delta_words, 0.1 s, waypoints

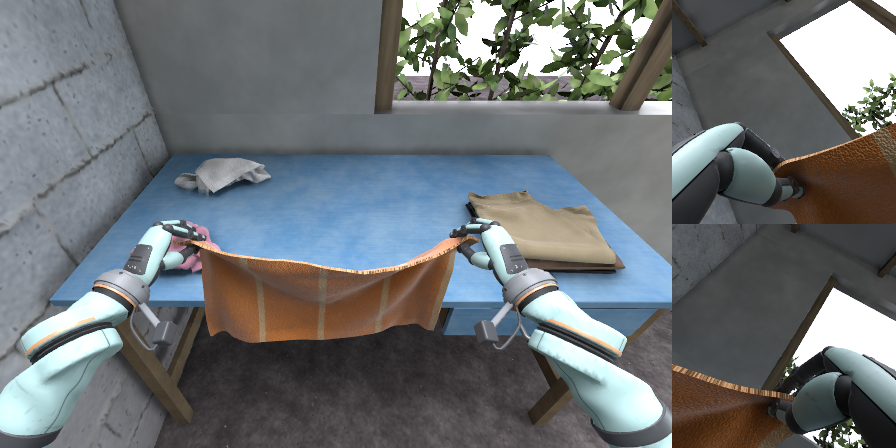R 196 345 385, -34 54 77, 0 -82 58, 0, tips 14 37 103, 17 46 105, 1 45 105. L -222 345 384, 34 54 77, 0 82 -57, 0, tips 13 -33 105, 18 -42 106, 2 -44 107. Base. Head 0 32. Camera 1377, 0 63 78, 100 0 0

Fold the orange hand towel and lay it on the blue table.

R right 10 down 20 away 10 tipaway 0t505536475i498472483m504487492 L left 5 down 15 away 15 tipaway 0t506457470i496529482m503517489 B500500500 E501500
